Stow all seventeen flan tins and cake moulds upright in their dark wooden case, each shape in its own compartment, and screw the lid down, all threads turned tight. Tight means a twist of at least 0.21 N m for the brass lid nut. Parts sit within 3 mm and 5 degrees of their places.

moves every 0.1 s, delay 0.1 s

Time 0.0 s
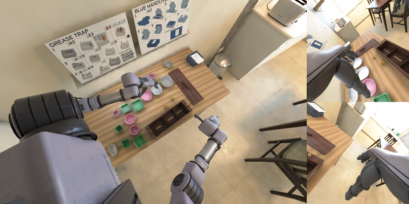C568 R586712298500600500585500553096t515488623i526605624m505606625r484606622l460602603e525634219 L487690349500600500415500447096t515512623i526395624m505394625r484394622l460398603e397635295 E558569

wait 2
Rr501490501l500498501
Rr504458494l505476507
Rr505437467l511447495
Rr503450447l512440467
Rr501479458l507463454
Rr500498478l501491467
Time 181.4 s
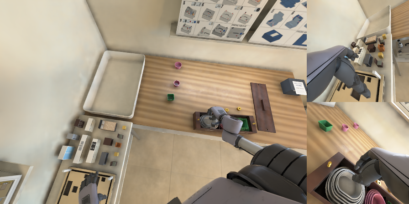C568 R594712312499600499498501600015t515532624i522562625m505561625r489540565l473538559e628620228 L430685215494599511551512415096t515512623i526395624m505394625r484394622l460398603e496628128 E469568

R452493535498500500500
R447496539498500500500
R448498539497500499500
R447499541496500499500
R447499541496500499500
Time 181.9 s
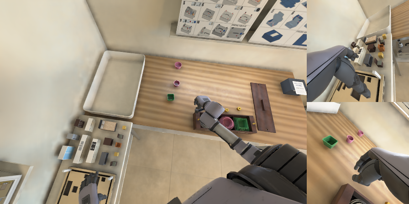C568 R570709330499600495498505600014t515532624i522562625m505561625r489540566l473538559e606641237 L430685215493599510551512415096t515512623i526395624m505394625r484394622l460398603e496628128 E469568

R448500539497500500500
R449502538498501500500
R451504538498501499500
R453508536498500499500
R462511529
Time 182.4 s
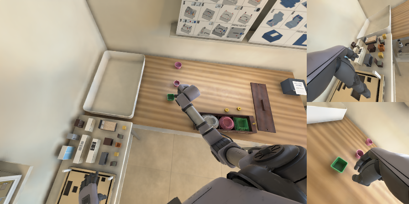C568 R542710351500599489499511599014t515532624i522562625m505561625r489540566l473538559e572653256 L430685215493599510551512415096t515512623i526395624m505394625r484394622l460398603e496628128 E469568

R477514517500500500500
R490513508
R497508503
R499503501
hold
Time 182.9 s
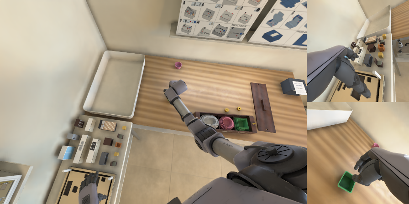C568 R530715360500599488498512599014t515532624i522562625m505561625r489540566l473538559e557651266 L430685215493599511551512415096t515512623i526395624m505394625r484394622l460398603e496628128 E469568

hold
hold
hold
R501507500
R501514499
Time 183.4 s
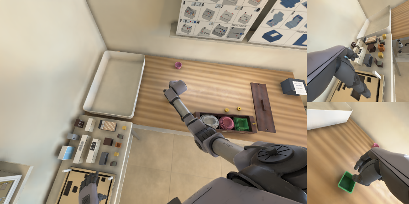C568 R531716360500599488498512599014t515532624i522562625m505561625r489540566l473538559e557651266 L430685215494599511551512415096t515512623i526395624m505394625r484394622l460398603e496628128 E469568

R500519499
R499520499
R500517499
R500512500
R500507500
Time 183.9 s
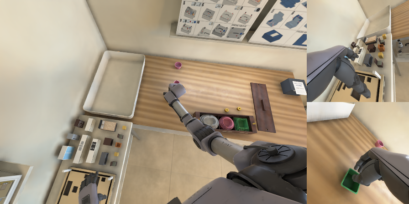C568 R531726360500599488498512599014t515532624i522562625m505561625r489540566l473538559e555650267 L430685215494599511551512415096t515512623i526395624m505394625r484394622l460398603e496628128 E469568

hold
hold
hold
Rt500504500i500498500m500497500
Rt500505500i500497500m500495500
Rt500505500i500496500m500495500
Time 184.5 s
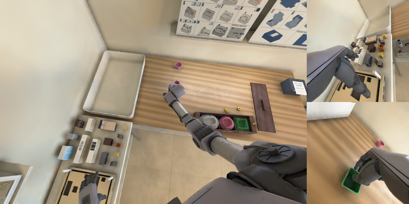C568 R531726360500599488498512599009t515535624i522560625m505559625r489540566l473538559e555650267 L430685215494599511551512415096t515512623i526395624m505394625r484394622l460398603e496628128 E469568

Rt500505500i500496500m500495500
Rt500505500i500496500m500495500
Rt500505500i500496500m500495500
Rt500500499i500496501m500499500
Rt500500499i500497500
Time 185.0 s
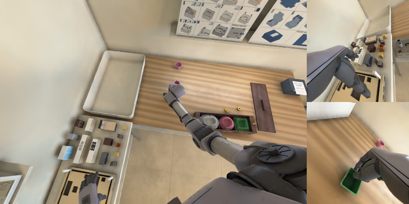C568 R531726360500599488498512599000t515539625i521555626m505554626r489540566l473538559e555650267 L430685215494599511551512415096t515512623i526395624m505394625r484394622l460398603e496628128 E469568

Rt501512496i500496498m500494497r500500499l500500499
Rt502522492i499493496m500490495r500500497l500500497
Rt504528488i499490495m500487493
Ri499488494r500500497l500500498
R500495500500498500500t503524489i499487494r500500497l500500498
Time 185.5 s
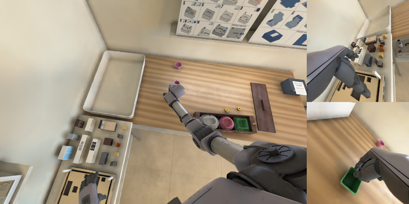C568 R531726360500599488498512599000t515542624i521555625m505553625r489540563l473538556e555650267 L430685215494599511551512415096t515512623i526395624m505394625r484394622l460398603e496628128 E469568

R500486500500493500500l500500498
R500477501500486500500r500500497l500500498
R499471502500479501500
R498470503500474501500r500501497l500501498
R498470504500471501500
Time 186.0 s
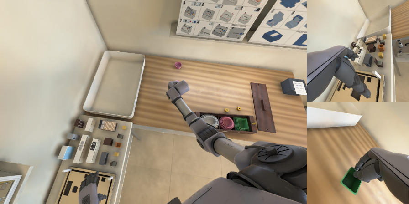C568 R530716360502599489475511596000t515542624i521555625m505553625r489540559l473538554e560651266 L430685215494599511551512415096t515512623i526395624m505394625r484394622l460398603e496628128 E469568

R496474507500474501500
R494480511500479501500m500487493r500501499l500501498
R493488513500485501500
R493495514500489500500
R494499511500493500500r500501499l500501499
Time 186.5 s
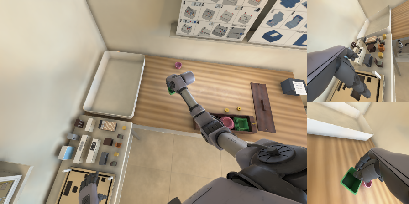C568 R528706365505599491441511580000t515542624i521555625m505553625r488542557l472539551e565648273 L430685215494599511551512415096t515512623i526395624m505394625r484394622l460398603e496628128 E469568

hold
hold
R501500500
hold
B499499497
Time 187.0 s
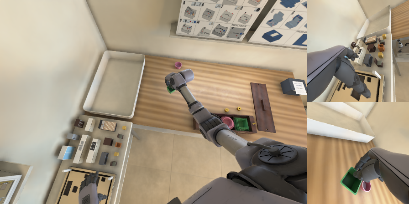C568 R527706367506599491437511577000t515542624i521555625m505553625r488543556l472540550e563647277 L430685215494599511551512415096t515512623i526395624m505394625r484394622l460398603e496628128 E469568

B497498489
B495495477
B492493464
B490491452
B487490442
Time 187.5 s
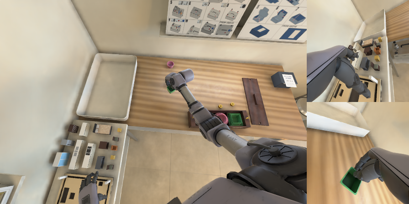C568 R534704368506599491437510577000t515542624i521555625m505553625r488543556l472540550e568645278 L437683216494599511551512415096t515512623i526395624m505394625r484394622l460398603e504626128 E469568

B485488433
B484486427
B483486424
B482486422
B482486420
